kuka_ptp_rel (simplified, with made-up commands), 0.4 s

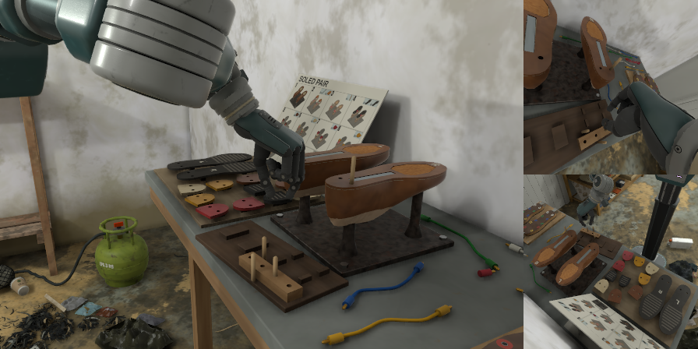R joints 64 74 -86 136 33 -92 108, 411 -272 967, 1 0 -100, 75 -66 1, 7, tips 15 31 125, 16 63 126, 6 44 74, -10 40 66, -22 39 59. Torso joints 766. Base. Camera 51 -860 1226, 46 83 -32, 87 -49 0

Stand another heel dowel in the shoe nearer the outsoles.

PTP_REL {A1 -6.21, A2 -4.47, A3 -5.04, A4 -1.67, A5 -7.24, A6 -2.89, A7 11.21}
GRIP(7.1)
